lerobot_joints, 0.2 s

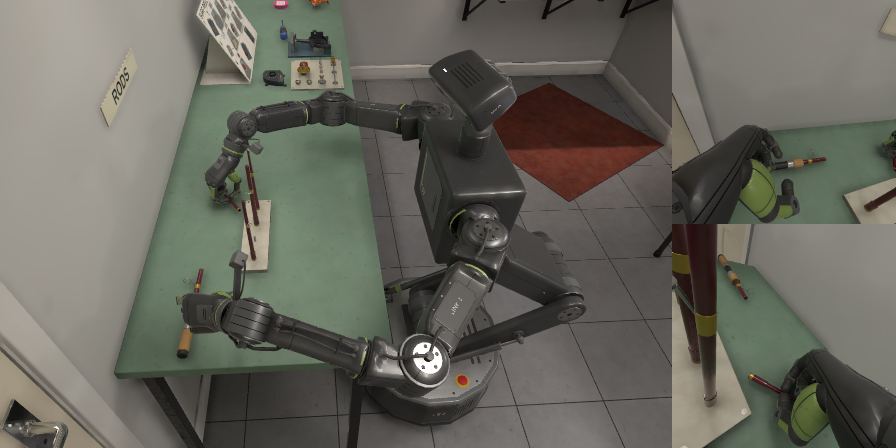R joints 80 34 -69 68 87 -64 0, 627 -145 810, -11 15 -98, 83 55 0, 0, tips 18 36 105, 19 53 107, 7 44 66, -10 41 58, -22 41 53. L joints 87 57 -71 75 109 -56 28, 614 264 934, 0 -70 -72, -100 0 0, 19, tips 17 -23 107, 17 -70 107, 6 -43 74, -10 -40 66, -21 -39 60. Torso joints 233. Base. Camera 408 835 1741, -6 -68 -73, -100 8 1
{"right_j1.pos": 79.7, "right_j2.pos": 33.8, "right_j3.pos": -68.7, "right_j4.pos": 68.3, "right_j5.pos": 86.9, "right_j6.pos": -64.2, "right_j7.pos": 0.1, "right_grip.pos": 0, "right_thumb_x.pos": 17.5, "right_thumb_y.pos": 36.4, "right_thumb_z.pos": 105.2, "right_index_x.pos": 19.0, "right_index_y.pos": 53.0, "right_index_z.pos": 107.2, "right_middle_x.pos": 6.8, "right_middle_y.pos": 44.1, "right_middle_z.pos": 65.8, "right_ring_x.pos": -10.2, "right_ring_y.pos": 41.4, "right_ring_z.pos": 58.2, "right_little_x.pos": -21.7, "right_little_y.pos": 40.8, "right_little_z.pos": 52.8, "left_j1.pos": 87.5, "left_j2.pos": 56.5, "left_j3.pos": -71.4, "left_j4.pos": 74.6, "left_j5.pos": 109.4, "left_j6.pos": -55.8, "left_j7.pos": 28.1, "left_grip.pos": 19, "left_thumb_x.pos": 16.7, "left_thumb_y.pos": -23.2, "left_thumb_z.pos": 106.6, "left_index_x.pos": 16.8, "left_index_y.pos": -70.4, "left_index_z.pos": 107.4, "left_middle_x.pos": 6.3, "left_middle_y.pos": -43.3, "left_middle_z.pos": 74.5, "left_ring_x.pos": -10.0, "left_ring_y.pos": -40.2, "left_ring_z.pos": 66.0, "left_little_x.pos": -21.5, "left_little_y.pos": -38.9, "left_little_z.pos": 59.7, "t1.pos": 232.5, "forward.pos": 0.0, "left.pos": 0.0, "turn_left.pos": 0.0}

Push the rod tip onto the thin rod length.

{"right_j1.pos": 80.6, "right_j2.pos": 33.7, "right_j3.pos": -68.3, "right_j4.pos": 68.2, "right_j5.pos": 87.1, "right_j6.pos": -65.3, "right_j7.pos": 0.4, "right_grip.pos": 0, "right_thumb_x.pos": 17.7, "right_thumb_y.pos": 38.0, "right_thumb_z.pos": 104.8, "right_index_x.pos": 19.0, "right_index_y.pos": 50.6, "right_index_z.pos": 105.9, "right_middle_x.pos": 6.8, "right_middle_y.pos": 44.1, "right_middle_z.pos": 67.3, "right_ring_x.pos": -10.3, "right_ring_y.pos": 42.0, "right_ring_z.pos": 59.0, "right_little_x.pos": -20.7, "right_little_y.pos": 40.8, "right_little_z.pos": 53.9, "left_j1.pos": 87.4, "left_j2.pos": 56.5, "left_j3.pos": -71.4, "left_j4.pos": 74.6, "left_j5.pos": 109.4, "left_j6.pos": -55.8, "left_j7.pos": 28.1, "left_grip.pos": 19, "left_thumb_x.pos": 16.6, "left_thumb_y.pos": -23.6, "left_thumb_z.pos": 106.2, "left_index_x.pos": 16.7, "left_index_y.pos": -70.6, "left_index_z.pos": 107.5, "left_middle_x.pos": 6.3, "left_middle_y.pos": -43.3, "left_middle_z.pos": 74.1, "left_ring_x.pos": -10.0, "left_ring_y.pos": -39.9, "left_ring_z.pos": 66.0, "left_little_x.pos": -21.1, "left_little_y.pos": -38.9, "left_little_z.pos": 60.0, "t1.pos": 232.5, "forward.pos": 0.1, "left.pos": 0.0, "turn_left.pos": 0.0}
